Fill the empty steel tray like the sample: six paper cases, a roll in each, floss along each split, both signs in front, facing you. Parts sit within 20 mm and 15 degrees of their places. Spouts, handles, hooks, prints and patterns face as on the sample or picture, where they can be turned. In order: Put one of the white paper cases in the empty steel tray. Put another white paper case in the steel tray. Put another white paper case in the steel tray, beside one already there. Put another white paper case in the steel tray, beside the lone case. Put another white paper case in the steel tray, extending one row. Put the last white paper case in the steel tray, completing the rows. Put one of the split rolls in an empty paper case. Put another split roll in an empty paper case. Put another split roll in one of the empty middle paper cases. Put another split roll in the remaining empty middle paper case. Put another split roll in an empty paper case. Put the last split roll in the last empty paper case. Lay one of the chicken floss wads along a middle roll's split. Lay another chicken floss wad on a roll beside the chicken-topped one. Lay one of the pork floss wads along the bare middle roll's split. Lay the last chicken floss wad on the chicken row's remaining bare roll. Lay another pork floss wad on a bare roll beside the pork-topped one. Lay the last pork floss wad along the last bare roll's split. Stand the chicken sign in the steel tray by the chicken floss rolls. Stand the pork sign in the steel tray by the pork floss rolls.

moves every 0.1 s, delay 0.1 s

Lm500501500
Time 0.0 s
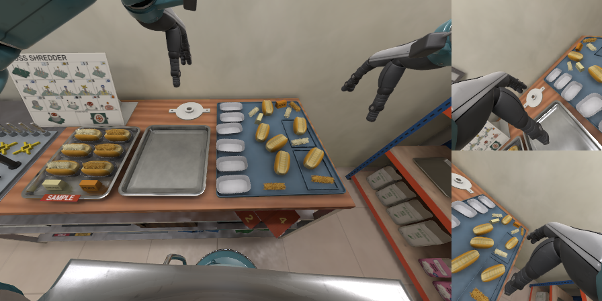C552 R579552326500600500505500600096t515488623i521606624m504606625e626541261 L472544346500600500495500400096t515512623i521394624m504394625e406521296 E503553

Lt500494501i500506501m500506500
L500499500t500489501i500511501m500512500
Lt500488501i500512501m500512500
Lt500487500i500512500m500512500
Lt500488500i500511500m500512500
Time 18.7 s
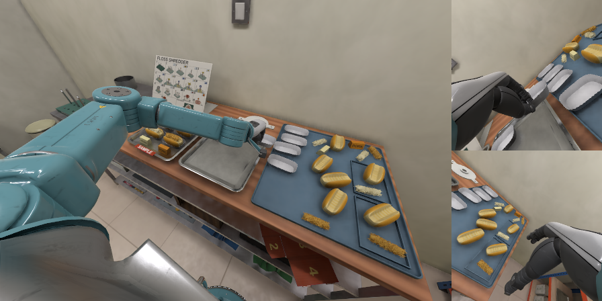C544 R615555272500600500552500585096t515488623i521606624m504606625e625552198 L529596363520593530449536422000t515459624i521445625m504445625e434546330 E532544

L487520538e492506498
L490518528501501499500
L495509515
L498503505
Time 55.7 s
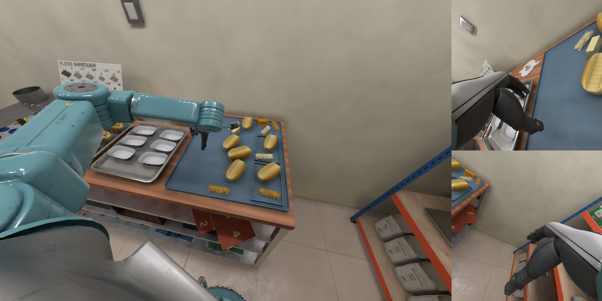C544 R615555272500600500552500585096t515488623i521606624m504606625e625552198 L475597362483598508550516415066t515494625i522413625m504413625e424542328 E532544

L540500480494483499500e554481507
L539499475494483498500e551482503
L537501471495483498500e547482499
L534504467495484498500e544481495
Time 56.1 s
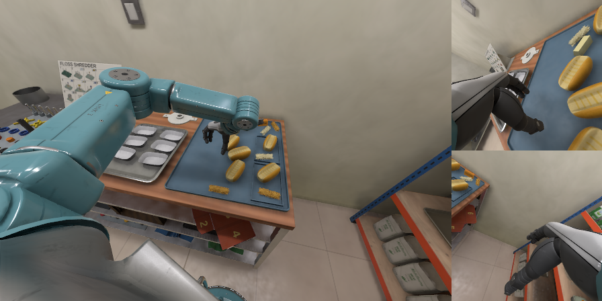C544 R615555272500600500552500585096t515488623i521606624m504606625e625552198 L494596352485599494572507431066t515494625i522413625m504413625e452533332 E532544

L529506464495486497500e538483493
L521511466496489497500e530487493
L513513473497492498500e522490494
L506509485
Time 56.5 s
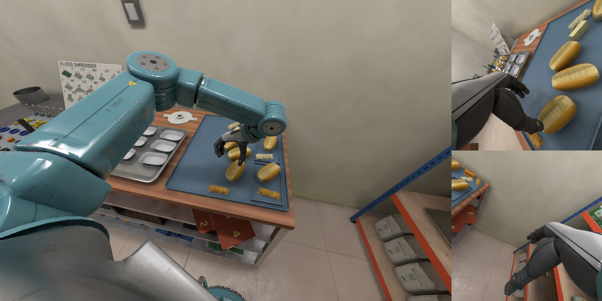C544 R615555272500600500552500585096t515488623i521606624m504606625e625552198 L504600339489599487583502445066t515494625i522413625m504413625e463529330 E532544

hold
L499500499500500500500
hold
hold
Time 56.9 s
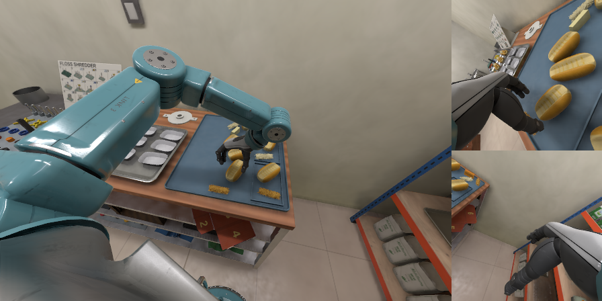C544 R615555272500600500552500585096t515488623i521606624m504606625e625552198 L506602335491598485585500448066t515494625i522413625m504413625e466527329 E532544

L503503506
L508508514
L509516515500501500500
L507524511t500501500i499501500m500501500
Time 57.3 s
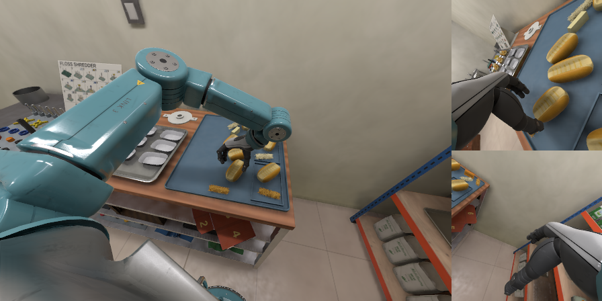C544 R615555272500600500552500585096t515488623i521606624m504606625e625552198 L508604338490598485585500448066t515494625i522413625m504413625e468530328 E532544

L503526505t500497500i499505500m500505500
L501522502i500505500
L500514501i500505500m500505500
Lt500497500i500505500m500505500
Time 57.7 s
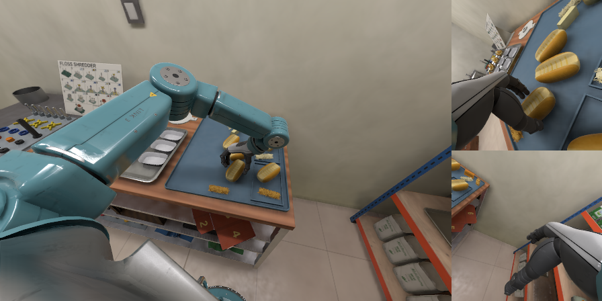C544 R615555272500600500552500585096t515488623i521606624m504606625e625552198 L509613340490598485585500447061t515493625i521417625m504417625e470535328 E532544

L500501500t500497500i500505500m500505500
Li500505500m500505500
Lt500497500i500505500m500505500
Lt500501500i500505500m500505500
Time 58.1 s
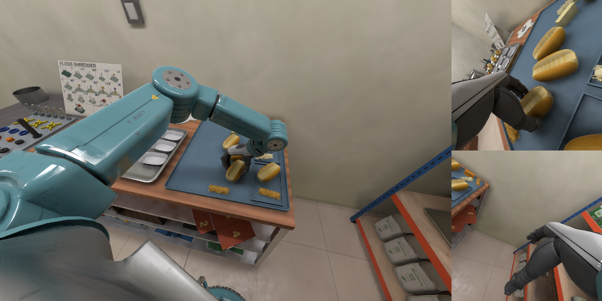C544 R615555272500600500552500585096t515488623i521606624m504606625e625552198 L509614340490598485585500447052t515490625i521422625m504422625e470536328 E532544

Li500501500m499500500
Lt500495500i500502500m500500499
Lt500493499
Li500502499m500502499
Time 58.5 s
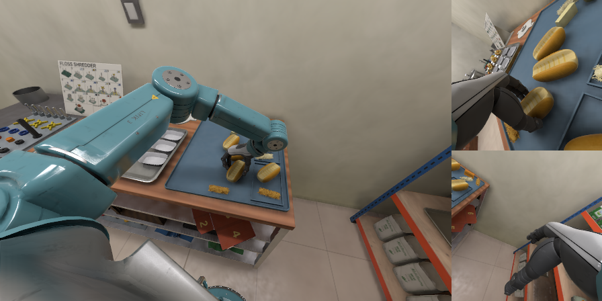C544 R615555272500600500552500585096t515488623i521606624m504606625e625552198 L509614340490598485585500447050t515490625i521425626m504424625e470536328 E532544

L501500500t500494499i500505499m500503500
Lm500504500
hold
hold
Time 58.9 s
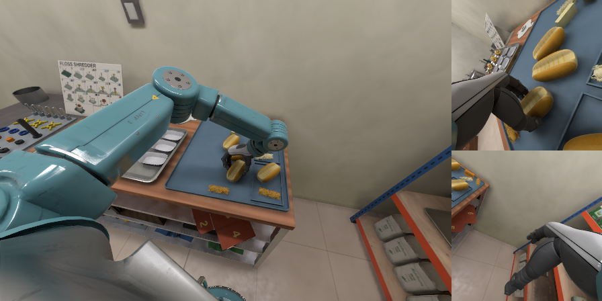C544 R615555272500600500552500585096t515488623i521606624m504606625e625552198 L509614340490598485585500447048t515488624i521426625m504426625e471536328 E532544

L500497500
L499485500
L497471500e492481501
L488461502500503500500e482473502
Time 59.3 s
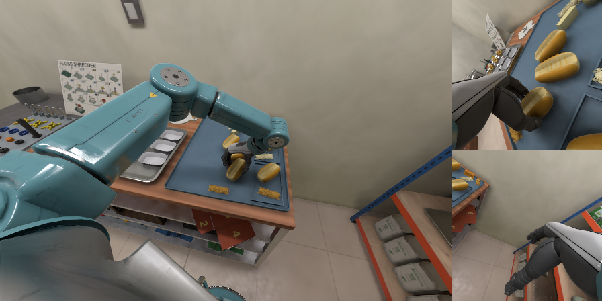C544 R615555272500600500552500585096t515488623i521606624m504606625e625552198 L509610340491598486585500447046t515488624i521426625m504426625e470535328 E532544

L477458505500507500500t501494500i500504500m500502500e471471503
L465464507499511500500e457472503
L455474509499514500500
L450485510500516500500
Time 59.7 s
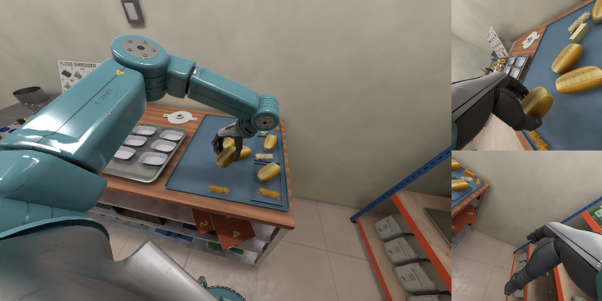C544 R615555272500600500552500585096t515488623i521606624m504606625e625552198 L498595343489599486578500437045t516487624i521427626m504427625e458523329 E532544

L447494511500516501500
L446498511500516501500
L446500511500516501500e436504487
L446500511500516500500e435507480
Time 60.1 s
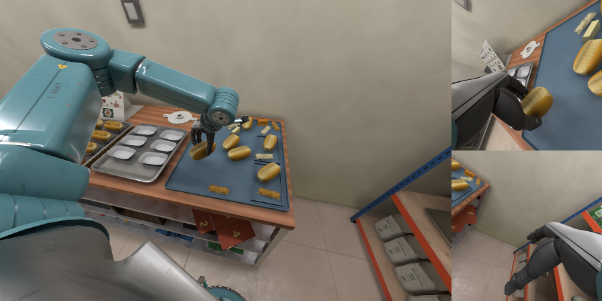C544 R615556272500600500552500585096t515488623i521606624m504606625e625552198 L473592348486598490558500419045t516487624i521427626m504427625e425521326 E532544

L446500510500517500500
L447501510500517500500e432530467
L447500510500516500500e435539460
L445500510500516501500
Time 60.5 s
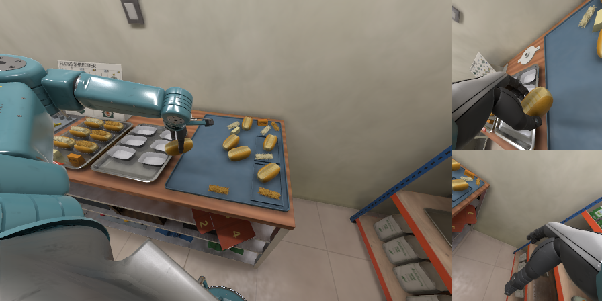C544 R615555272500600500552500585096t515488623i521606624m504606625e625552198 L450592352485599494537500407044t516486624i521427626m504427625e397532312 E532544

L446501511500517501500
L445500511500517501500e459537444
L445500510500516500500
L444500510500516501500
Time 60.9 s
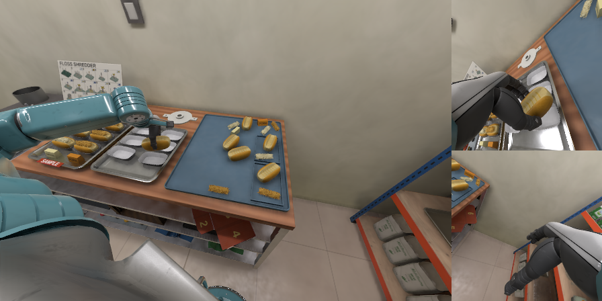C544 R615555272500600500552500585096t515488623i521606624m504606625e625552198 L430592356483599497516500401044t516486624i521427626m504427625e383544295 E532544

L446501511500517501500
L446503511500517500500e490517462
L446506510500517500500e494515469
L448511510500516501500e497511479
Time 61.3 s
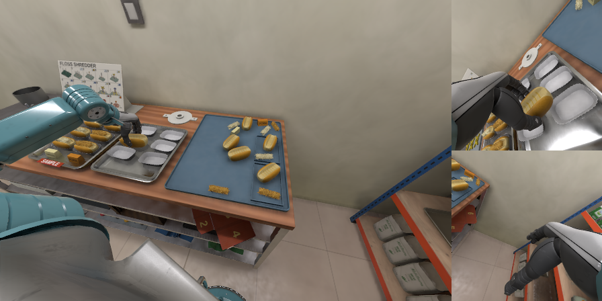C544 R615555272500600500552500585096t515488623i521606624m504606625e625552198 L404593362483599501489500401044t516486624i521427626m504427625e375555273 E532544

L452516510500515501500t499495500m500503499
L459518508500513501500
L468517506501510500500
L482511503501506500500
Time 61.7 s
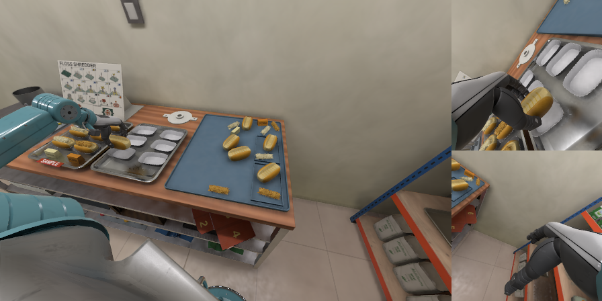C544 R615555272500600500552500585096t515488623i521606624m504606625e625552198 L388599365484599504473500404044t515486624i521428626m504428625e375556270 E532544

hold
hold
hold
hold
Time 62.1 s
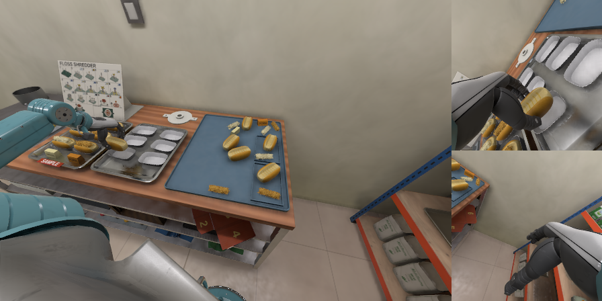C544 R615555272500600500552500585096t515488623i521606624m504606625e625552198 L385601365484599506469500405044t515486625i521428626m504428625e374556269 E532544

L500514502
L501526504e502505505
L500529504
L501524502500500500500t501497500m500501500
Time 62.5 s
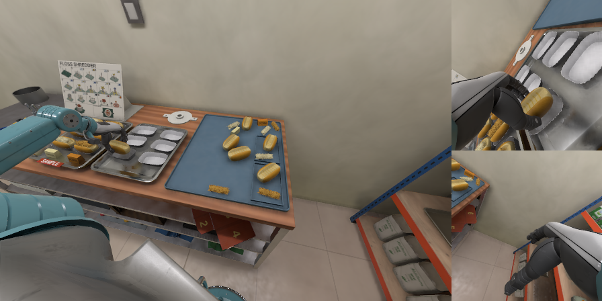C544 R615555272500600500552500585096t515488623i521606624m504606625e625552198 L385608366484599505469500405044t515486625i521428626m504428625e375557270 E532544

L500515500t500499500i500501500
L500506499t500501500i500499500m500499500
Lt500501500i500498500
Lt500502500i500498500m500498500
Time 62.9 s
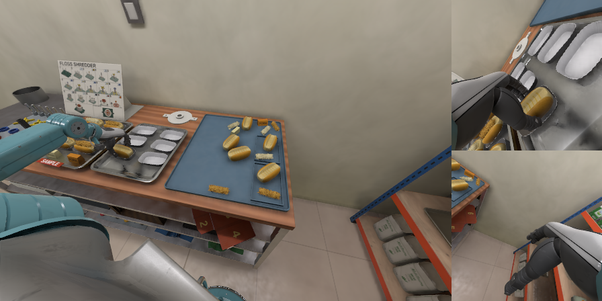C544 R615555272500600500552500585096t515488623i521606624m504606625e625552198 L385613367484599505469500405046t515488625i521427626m504427625e375557271 E532544

Lt500502500i500497500m500497500
Lt500505500i500493500m500493500
Li500492500m500492500
Lt500502500i500493500
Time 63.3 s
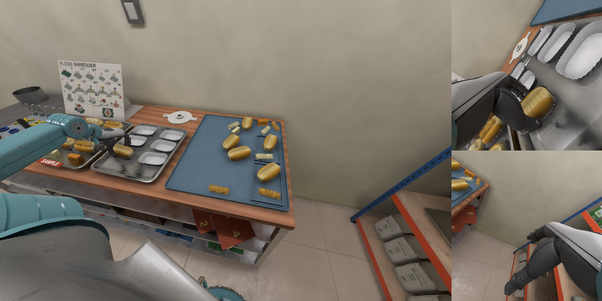C544 R615555272500600500552500585096t515488623i521606624m504606625e625552198 L385613367484599505470500405055t515491625i521422626m504421625e375557271 E532544

Lt500499500
L500498500i500498500m500497500
L500487500m500498500
L503473500500499500500t500502500i500497500m500496500
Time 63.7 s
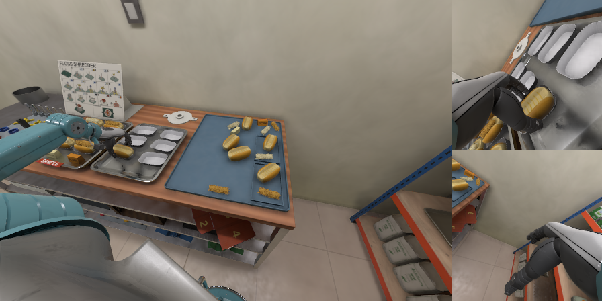C544 R615555272500600500552500585096t515488623i521606624m504606625e625552198 L385611367484599505470500405060t515491625i521416626m504416625e375557271 E532544

L515464497500497500500t500503500i500496500e499497498
L528464494499495499500m500497500e500498502
L541474491499493499500e500498503
L549487490500491499500e501496508
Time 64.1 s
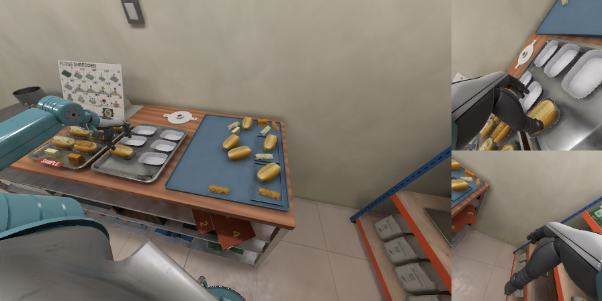C544 R615555272500600500552500585096t515488623i521606624m504606625e625552198 L393598365484599504475500403066t515494625i521412626m504413625e375556271 E532544

L553496489500490498500e502496512
L554499489499490497500e503493518
L554500489499491498500e505492524
L554500489500491498500
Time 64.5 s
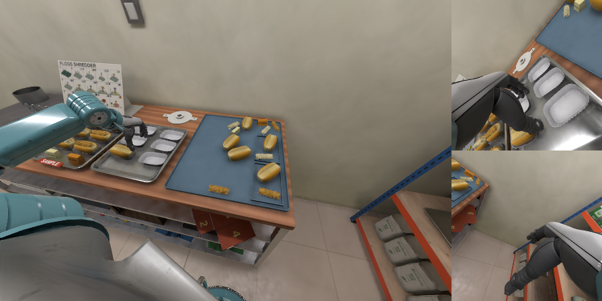C544 R615555272500600500552500585096t515488623i521606624m504606625e625552198 L416596360486599501488500401067t515494625i521412626m504412625e375554275 E532544

L554500488500490498500
L554500488500490497500
L554500488500490497500
L554500488500490498500
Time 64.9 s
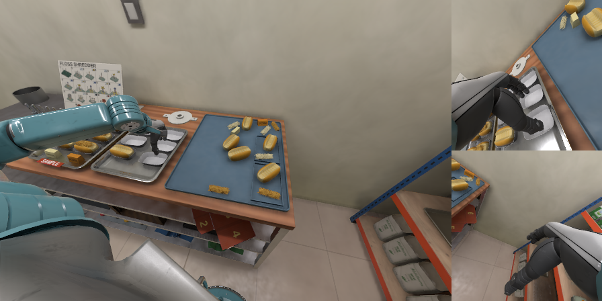C544 R615555272500600500552500585096t515488623i521606624m504606625e625552198 L438597355488599500502500400067t515494625i521412626m504412625e380547290 E532544

L554500488499490498500
L554500489500490497500
L554500489500490497500
L554500488500490498500
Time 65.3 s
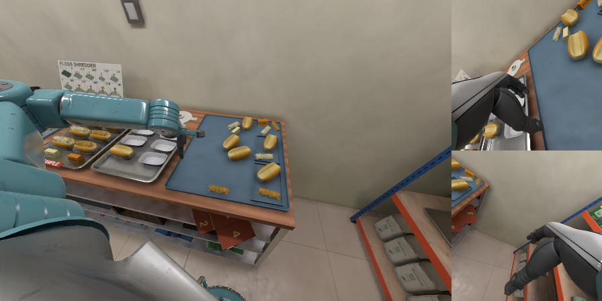C544 R615555272500600500552500585096t515488623i521606624m504606625e625552198 L464597350492600499518500402067t515494625i521412626m504412625e401533316 E532544

L555499488500490498500
L555499488500490498500e565485528
L554500488500491498500e565486521
L554500488501491498500e566489514
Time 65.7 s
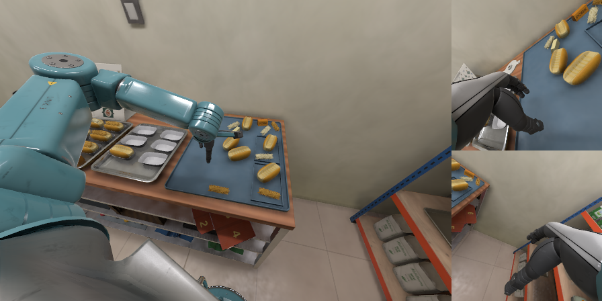C544 R615555272500600500552500585096t515488623i521606624m504606625e625552198 L484597345494600498531500405067t515494625i521412626m504412625e421529326 E532544

L554500488501490498500
L554499488501490497500
L553501487501491498500
L554501489501491498500e558504494
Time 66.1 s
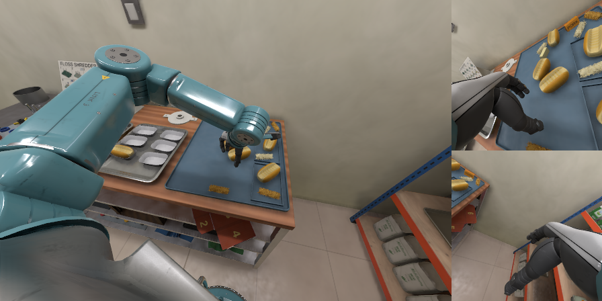C544 R615555272500600500552500585096t515488623i521606624m504606625e625552198 L507597340497600498544500410067t515494625i521412626m504412625e448527331 E532544

L553503488501491498500e556506490
L551505488501491498500e554509486
L543510490501492498500e544512486
L534513493501494498500e534513487
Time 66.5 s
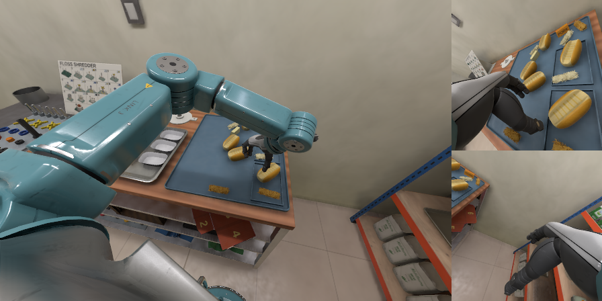C544 R615555272500600500552500585096t515488623i521606624m504606625e625552198 L531599335499600499557500418067t515494625i521412626m504412625e477531325 E532544

L520510496e521508491
Le506503497
hold
L499500500500500500500
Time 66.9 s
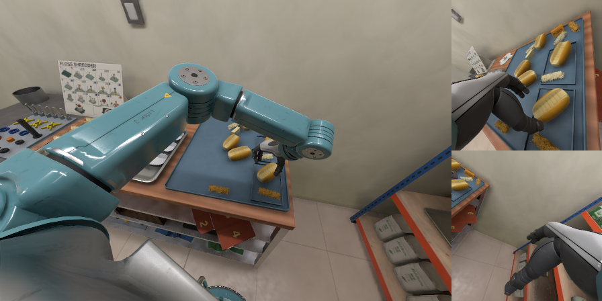C544 R615555272500600500552500585096t515488623i521606624m504606625e625552198 L536601334500600500559500419067t515494625i521412626m504412625e482533323 E532544

hold
hold
L508505506
L515511512
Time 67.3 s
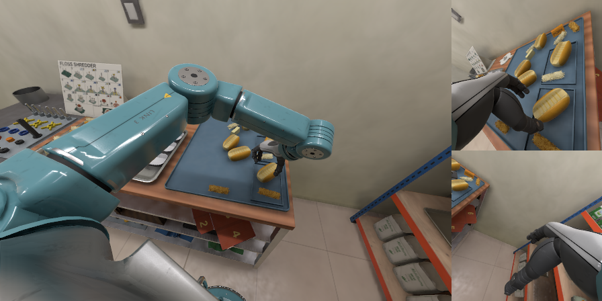C544 R615555272500600500552500585096t515488623i521606624m504606625e625552198 L536602334500600500559500419067t515494625i521412626m504412625e482533323 E532544

L514520510
L508526506t500498500i500501500m500503500
L503525503t500496500i500504500m500505500
L501520501t500496500m500505500
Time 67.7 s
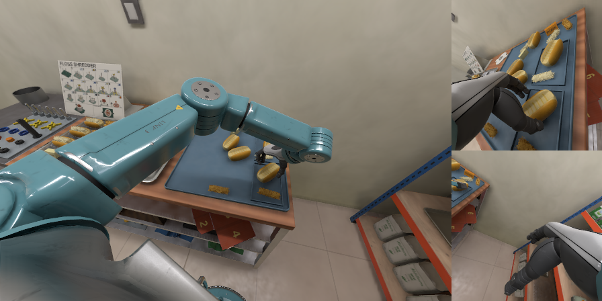C544 R615555272500600500552500585096t515488623i521606624m504606625e625552198 L541610338500600500559500419065t515493625i521413626m504414625e487539321 E532544

L500511500t500496500i500504500m500505500
L500504500t500496500i500504500m500505500
Lt500496500i500504500m500505500
Lt500496500i500504500m500505500
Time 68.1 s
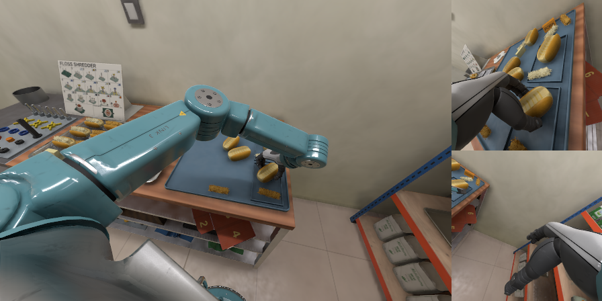C544 R615555272500600500552500585096t515488623i521606624m504606625e625552198 L541614338500600500559500419054t515488625i521418626m504420625e488542320 E532544

Lt500501500i500505500m500502500
Li500505500m500499500
Li500506500m500499500
Lt500497500i500501500m500501500
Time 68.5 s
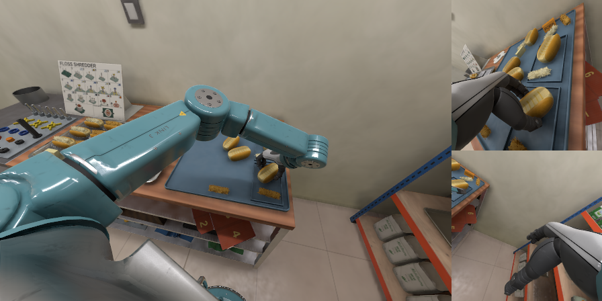C544 R615555272500600500552500585096t515488623i521606624m504606625e625552198 L541614338500600500559500419052t515489625i521423626m504422625e488542320 E532544

L500499500500501500500t500492499i500502499m500503499
hold
Li500504499m500503499
Lm500503500
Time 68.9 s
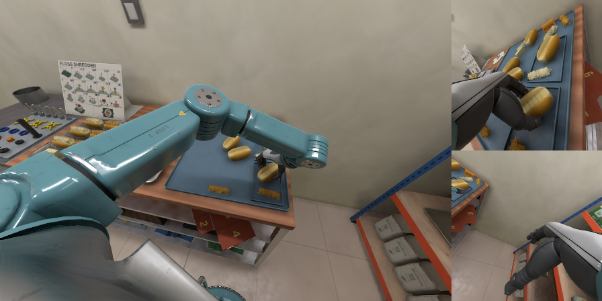C544 R615555272500600500552500585096t515488623i521606624m504606625e625552198 L541614338500600500558500419048t515486624i521423625m504423625e488542320 E532544

hold
hold
L499484500e499487501
L497468501
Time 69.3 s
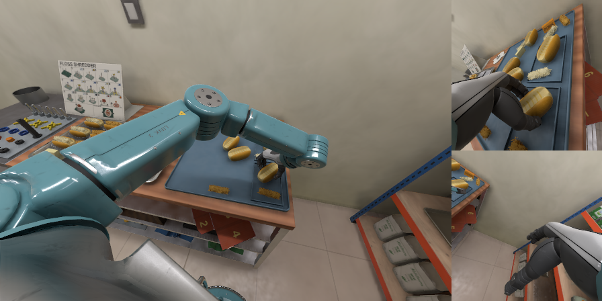C544 R615555272500600500552500585096t515488623i521606624m504606625e625552198 L541614338500600500558500419047t515486624i521424625m504424625e488542320 E532544

L486457504500502500500
L474457507500505500500
L460465510500508500500t501495500i499504500m500502500
L451476511499509500500e445478517
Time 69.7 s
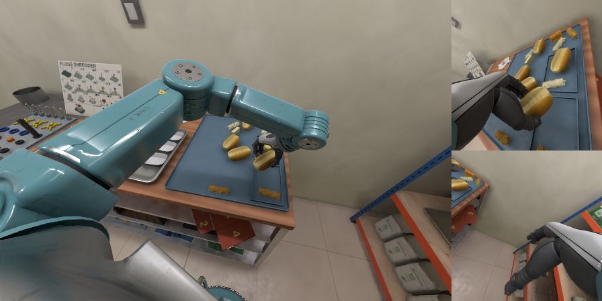C544 R615555272500600500552500585096t515488623i521606624m504606625e625552198 L534597340500600500554500416046t515486624i521425625m504424625e480532324 E532544

L446488512499510500500e439484514
L444495512500510501500e439489509
L443499512500510501500
L443500511500511500500
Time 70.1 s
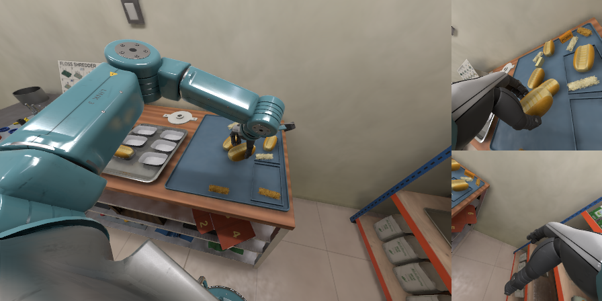C544 R615555272500600500552500585096t515488623i521606624m504606625e625552198 L508592345500600500539500408045t516485624i521425625m504425625e448524330 E532544

L443501511500511500500
L443500510500510501500
L443500510499510501500e432507480
L443500509499510501500t500494500i500504500m500503500e431510472
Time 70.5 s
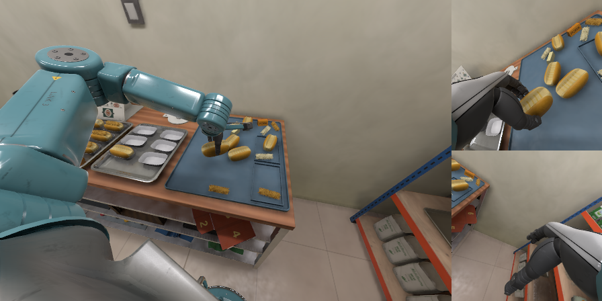C544 R615555272500600500552500585096t515488623i521606624m504606625e625552198 L487592349500600500526500404045t516485624i521425625m504425625e426526327 E532544

L443500509500510500500
L442500509500510500500
L442500508500510500500
L442501508500510501500
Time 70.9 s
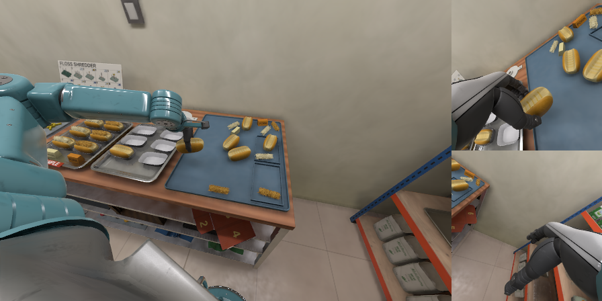C544 R615555272500600500552500585096t515488623i521606624m504606625e625552198 L460592353501600500509500400044t516485625i521426626m504426626e391537307 E532544

L442502508500511501500
L442505507500511500500e469532444
L444511506500510500500e478529449
L447516505500509501500e486523457
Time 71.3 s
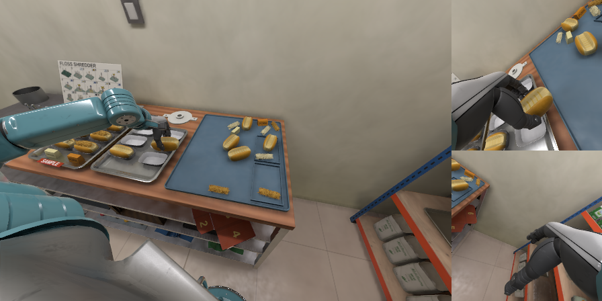C544 R615555272500600500552500585096t515488623i521606624m504606625e625552198 L439593356501600500496500400044t516484625i521426626m504426626e380547290 E532544

L455519504500508501500e491516466
L465518502501507500500
L480511501
L493504500
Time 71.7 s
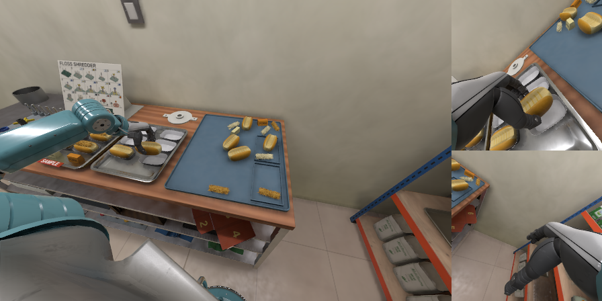C544 R615555272500600500552500585096t515488623i521606624m504606625e625552198 L421601357501600500485500401043t516484625i521426626m504426626e375555273 E532544

L500500500500500501500t499495499i501503499m500502499
hold
hold
L501512501500502500500
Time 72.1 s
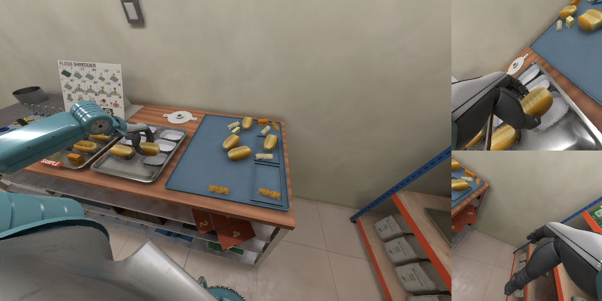C544 R615555272500600500552500585096t515488623i521606624m504606625e625552198 L421601357500600500485500401043t515485624i522427625m504426625e375554273 E532544

L501524502500503500500
L500528501
L500524501500500500500e501503502
L500514504500495500500
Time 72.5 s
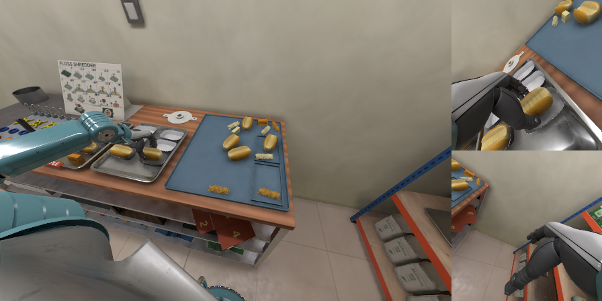C544 R615555272500600500552500585096t515488623i521606624m504606625e625552198 L421610358500600500482500402043t515484624i522427625m504426625e375554274 E532544

L500505507500491500500
L500501505500493500500
L500502501t501496500i500502500m500501500
L499503499t500499500i500501500
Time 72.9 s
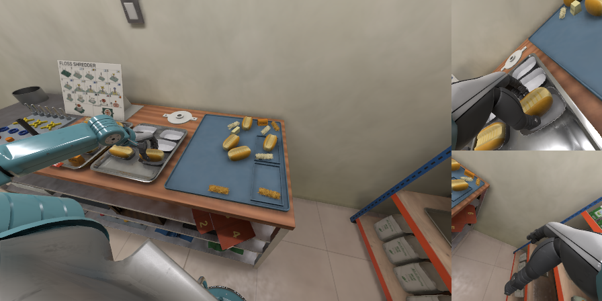C544 R615555272500600500552500585096t515488623i521606624m504606625e625552198 L421612359500600500491500400043t515484624i522427625m504426625e376554276 E532544

L499502499500501500500t500501500i500499500m500499500
Lt500501500i500499500
Lt500502500i500498500m500498500
Lt500502500i500497500m500497500
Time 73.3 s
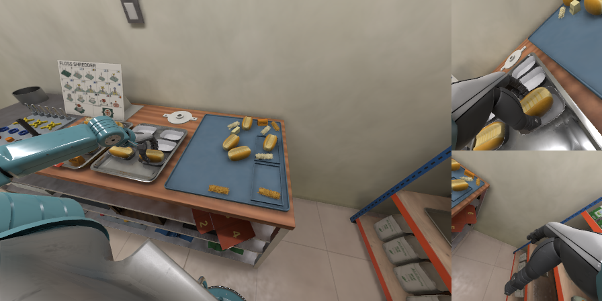C544 R615555272500600500552500585096t515488623i521606624m504606625e625552198 L421613359500600500490500400046t515486624i522425625m504425625e376554276 E532544

Lt500506500i500493500m500492500
Lt500504500
Li500495500
hold
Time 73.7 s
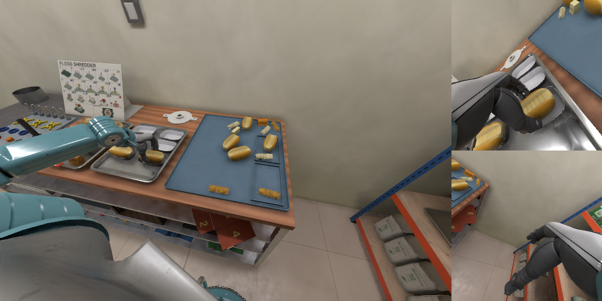C544 R615555272500600500552500585096t515488623i521606624m504606625e625552198 L421613359500600500490500400058t515491624i522419625m504418625e376554276 E532544

L500499500t501502500i499497500m500498500
L501486500
L504471500500499500500t500502500i500498500m500498500
L516464501500497500500t500502500i500497500m500497500e502497509
